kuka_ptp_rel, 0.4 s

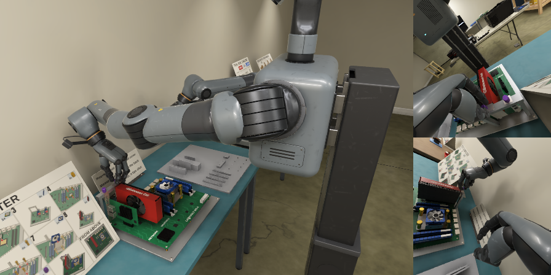R joints 27 71 -39 124 63 -52 12, 533 -186 209, 0 0 -100, 74 67 0, 7, tips 16 30 124, 25 63 125, 6 44 74, -13 40 67. L joints 72 15 -59 36 93 -112 -137, 591 108 154, 0 1 -100, 99 15 0, 8, tips 16 -33 125, 24 -57 126, 6 -59 125, -14 -42 57. Torso joints 778. Base. Camera -32 741 702, 37 -83 -43, -91 -41 0

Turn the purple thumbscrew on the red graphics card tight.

R: PTP_REL {A1 -0.11, A2 0.21, A3 0.16, A4 0.10, A5 0.20, A6 0.09, A7 -0.08}
R: GRIP(7.5)
L: PTP_REL {A1 -11.79, A2 16.57, A3 7.86, A4 26.40, A5 7.35, A6 18.44, A7 42.51}
L: GRIP(21.3)
L: SET_thumb({thumb_x 0.3, thumb_y 4.9, thumb_z -1.0})
L: SET_index({index_x 1.1, index_y -7.6, index_z -1.0})
L: SET_middle({middle_x 0.0, middle_y -5.1, middle_z -0.1})
L: SET_ring({ring_x -0.1, ring_y 1.5, ring_z 7.7})
